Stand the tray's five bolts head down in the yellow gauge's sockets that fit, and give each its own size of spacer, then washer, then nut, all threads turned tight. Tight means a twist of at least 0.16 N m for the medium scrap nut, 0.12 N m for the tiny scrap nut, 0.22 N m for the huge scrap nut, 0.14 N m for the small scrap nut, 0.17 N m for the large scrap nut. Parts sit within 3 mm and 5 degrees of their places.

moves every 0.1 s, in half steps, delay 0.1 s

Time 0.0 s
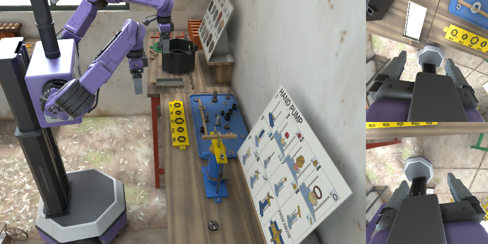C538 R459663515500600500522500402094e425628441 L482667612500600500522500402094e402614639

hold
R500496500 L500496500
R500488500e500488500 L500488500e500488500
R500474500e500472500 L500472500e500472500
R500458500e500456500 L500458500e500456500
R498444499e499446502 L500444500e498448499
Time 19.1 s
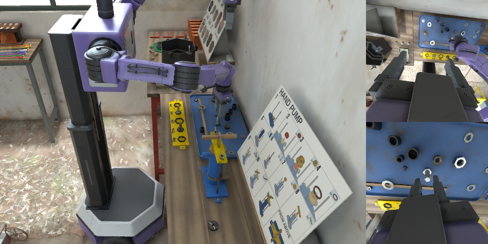C538 R548715543499600500534500406030e505629478 L552627589500600500499500400094e481573633

hold
R500518500
R500534500501502498500
R498548499e499528504
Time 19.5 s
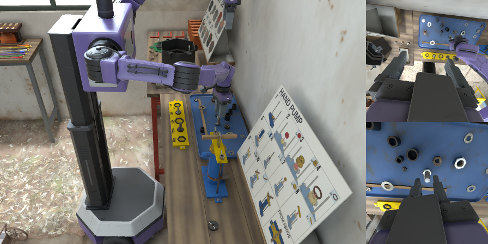C538 R548717543500600500534500406030e505629478 L552627589500600500499500400094e481573633

R500548500e499532507
R498540499
R500528500
hold
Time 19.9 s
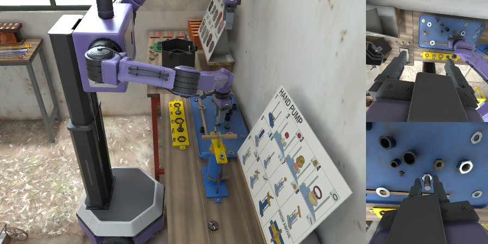C538 R548724542500600500533500406030e505634479 L552627589500600500499500400094e481573633

R499508502500500500470
hold
R500500500
hold
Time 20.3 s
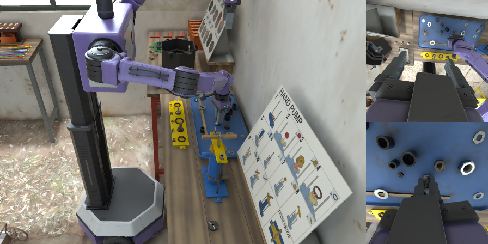C538 R548726543500600500533500406014e505635479 L552627589500600500499500400094e481573633

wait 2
R495484496500498500500
R485468490500496500500
R460456474500490500500
R429456453500484500500e484458420
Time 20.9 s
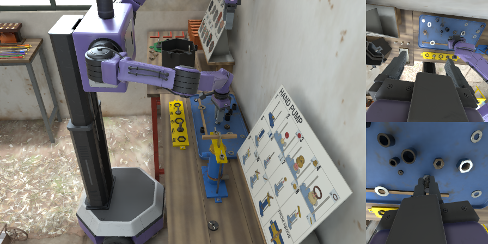C538 R547723542501600500535500406014e505633478 L553627589500600500499500400094e481573633

R401464434500478500500e473464399
R383474422500472500500e464472388
R372486415499470502500e453478392
R370494416499470502500e448486398
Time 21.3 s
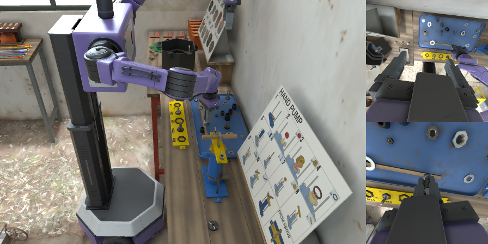C538 R531717531502600501547500411014e501627463 L552627589500600500499500400094e481573633

R374504420499472502500
R385512429499474502500
R410518442499480502500
R436520458499486502500
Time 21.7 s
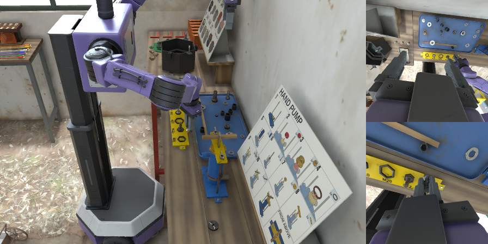C538 R511718519502600501560500420014e492625447 L552627589500600500499500400094e481573633

R464516477499492502500
hold
R494504498
hold
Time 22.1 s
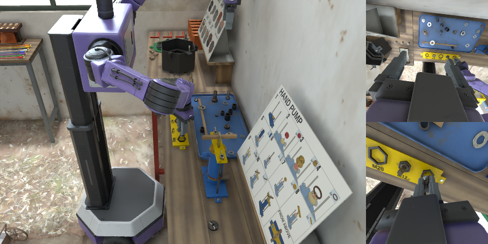C538 R504720515501600500564500423014e488626442 L552627589500600500499500400094e481573633

hold
hold
R500506500500498500504
R501512498
R501518498e498518499
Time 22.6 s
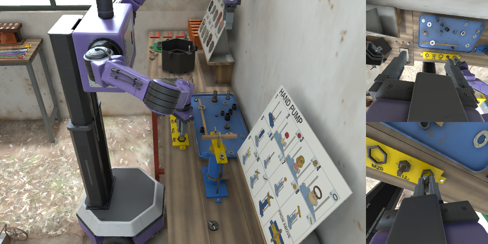C538 R504721515501600500564500423014e488626442 L552627589500600500499500400094e481573633

R500518500e500516500
R500516500
R500512500
R500508500
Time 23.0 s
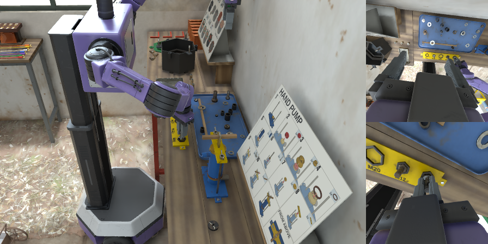C538 R504724515501600500564500424014e488628442 L552627589500600500499500400094e481574633

hold
hold
R500502500500500500510 L499520502500502500460
R500498500 L499542502500502500460
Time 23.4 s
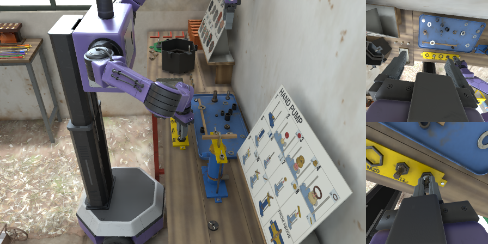C538 R504725515501600500564500423017e489629443 L552627589500600500499500400094e481574633

R500478500 L496578505500504500460
R500450500 L495608503500506500480
R508412496500504500500e480456478 L492634506500508500500e521534531
R516380493500508500500e469442471 L492650506500508500500e528542529
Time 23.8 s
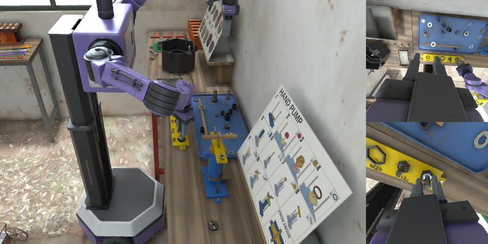C538 R504720514501600500564500423024e488627442 L552640590500600500497500400034e482575635

R538358480500516500500e462434468 L489656507500510500500e532548527
R558350468500524500500e458430469 L490660505498510499500e534550518
R582354456500532503500e460438476 L490660505498510499500e537554513
R598364447500540503500e468446486 L490662505498510499500e540558505
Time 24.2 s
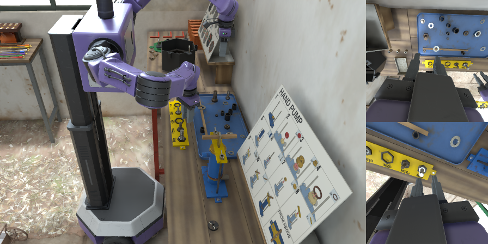C538 R511697511501600501557500418024e482617437 L550666591500600500491500400034e487583639

R613376441500546503500e480454496 L490662505500510500500e541562501
R622386436499550502500e492458506 L492660506500510500500e544566495
R627400434499550502500e504464517 L492652506498508499500e542568491
R621416435499548502500e515470523 L492640506498508499500e536568489
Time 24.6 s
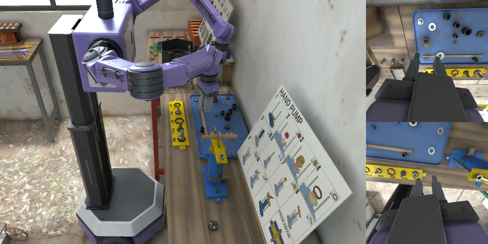C538 R529677501500600501533500406024e478609435 L549693592499600500486500401034e494593639

R602442445500542500500 L493614505e527556489
R577468458500532500500 L495584503500504497500e521544491
R546488474498520499500 L499548502500502497500
R522496487
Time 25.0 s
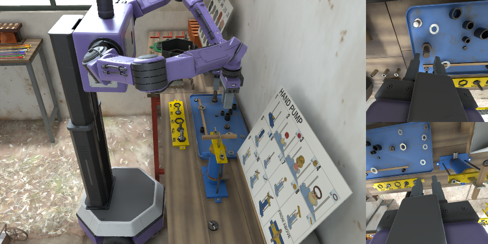C538 R545668492499600501513501401024e480605439 L548710592500600500483500401034e500603637

hold
hold
hold
hold
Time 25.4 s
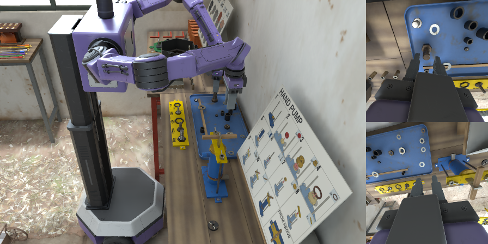C538 R547667491500600500508500400024e481604440 L548713592500600500482500402034e500605637

L502520501
L504540501502500501500
L502556501
L502556501
L500546500
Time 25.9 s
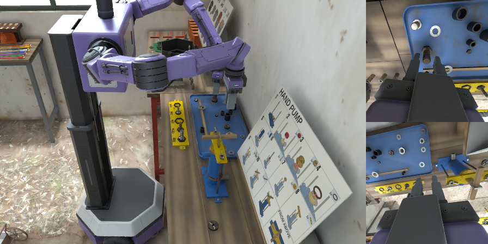C538 R547667491500600500508500400024e481604440 L548718592500600500482500402034e502608635

L500532500
hold
L500506500498500499466
hold
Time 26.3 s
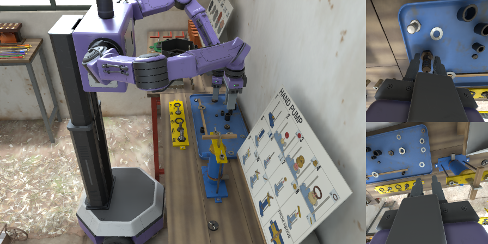C538 R548668491500600500508500400024e481604440 L549724593500600500482500402034e503612633

hold
hold
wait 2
L489488491500498500500
L475474476500492500500e494474498
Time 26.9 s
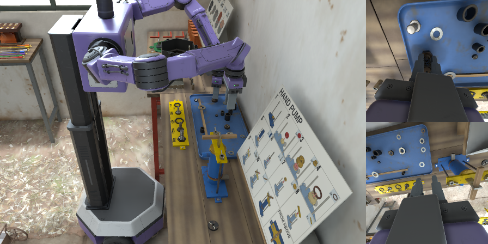C538 R547668491500600500508500400024e481604440 L549725592500600500482500402018e503612633

L447464445500484500500e494452476
L418462417500474500500e495442454
L393468394502468501500e495434422
L380476382502462501500e493436403
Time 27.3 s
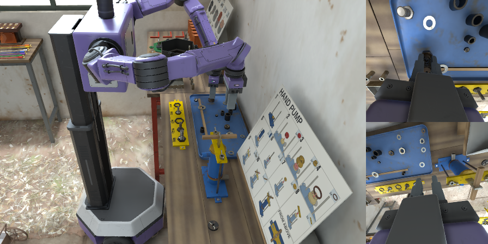C538 R548668491500600500508500400024e481604440 L541720585500600500490500401018e502606630

L374482377502460501500e488440385
L372488376500460500500
L377494380499462502500
L384502389499464502500
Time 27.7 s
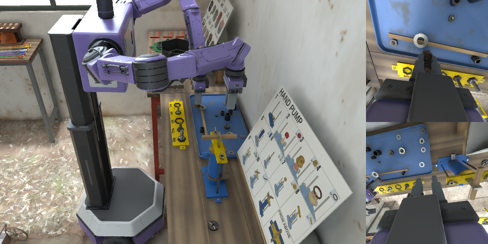C538 R548668491500600500508500400024e481604440 L524717568500600501509501400018e500595612

L405510411499470502500e471488395
L431516436500478500500e481502426
L460512464
hold
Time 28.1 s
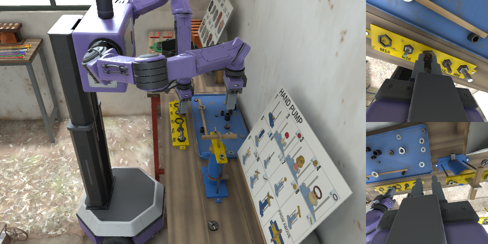C538 R547667490500600500508500400024e481604440 L504718550500600501530501405018e495592593

hold
L498500499
hold
hold
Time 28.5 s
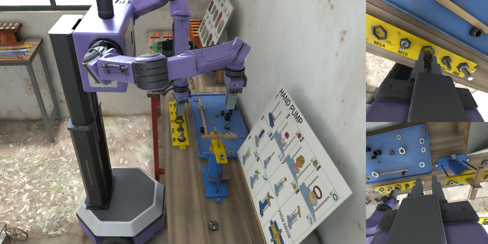C538 R548668491500600500509500400024e481604440 L502719548500600500532500405018e495593591

L501506498500500500504e506510502
L501514498e512518505
L501520498e515524507
L501520498e513522506
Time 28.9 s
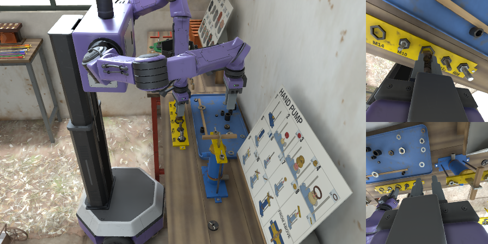C538 R547668491500600500508500400024e481604440 L502720547500600501532501405018e496594591

L501516498e510520506
L500512500e509516508
L500508500
hold
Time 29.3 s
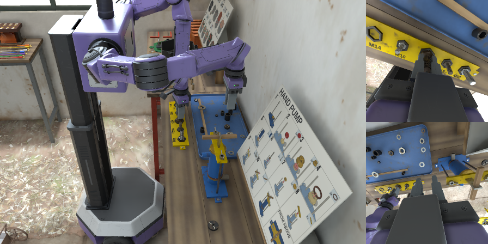C538 R548668491500600500508500400024e481605440 L502723547500600501532501405018e498598592

hold
hold
L500502500500502500510
hold
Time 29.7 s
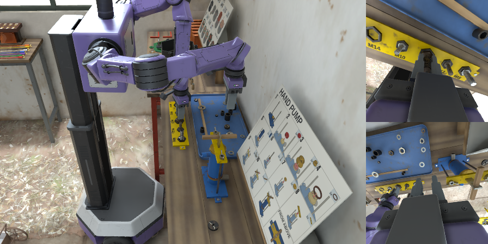C538 R547667491500600500508500400024e481605440 L502724547500600500532500405018e498598592

hold
hold
L500488500
L500468500
L502438501
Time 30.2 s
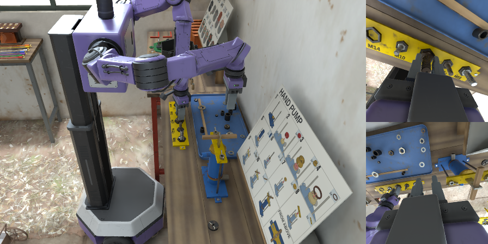C538 R548668491500600500508500400024e481605440 L502724547500600500531500405028e498598592

L503410505e484442550
L524394521500498497500e482438574
L555394547501498496500
L587414574502498494500
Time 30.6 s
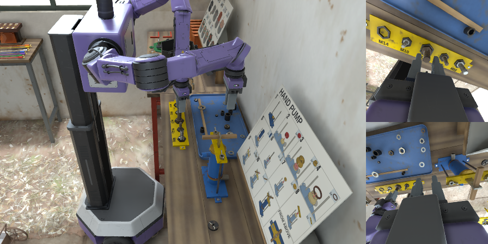C538 R547668490500600500508500400024e481604440 L503711548501600500531500405028e496590599

L610442593504500493500
L622474603505498491500e501502585
L628498609505498488500e509518576
L628514609505498488500e515532565
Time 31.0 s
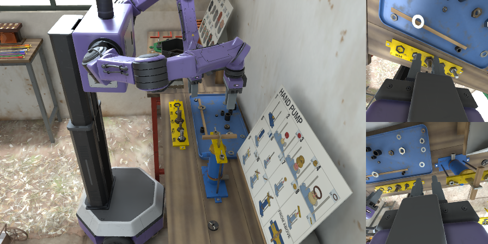C538 R547667491500600500508500400024e481605440 L520699561505600501532500405028e494585615

L628526609506498487500e517540557
L627536607506498487500
L625544606506498487500
L621550602505498488500
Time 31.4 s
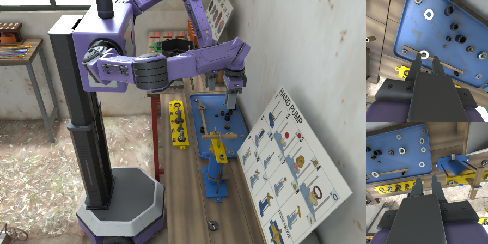C538 R547668491500600500508500400024e481604440 L541703578511599504533500406028e497591626

L614554597505498488500e522570529
L596554581503500490500
L572548561
L546536539502500494500
